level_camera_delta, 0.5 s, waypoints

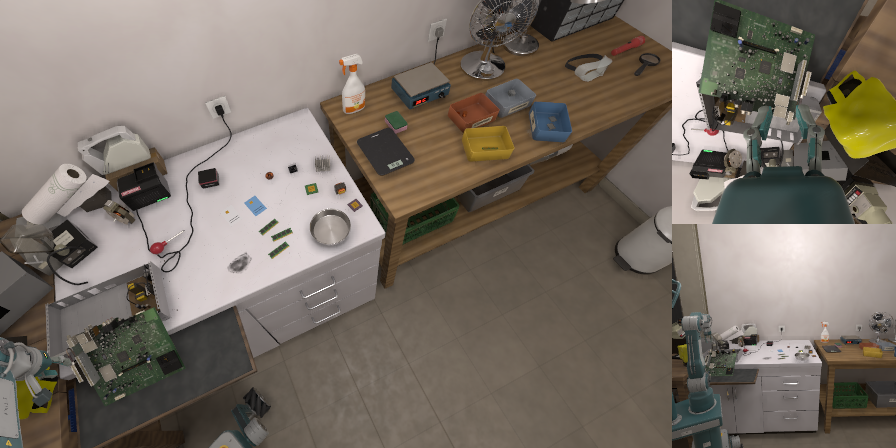R -753 913 131, -4 100 6, -72 1 -70, 30. Base. Camera 1161, -5 87 50, 100 6 0

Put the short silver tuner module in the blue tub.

R447604474540534530489
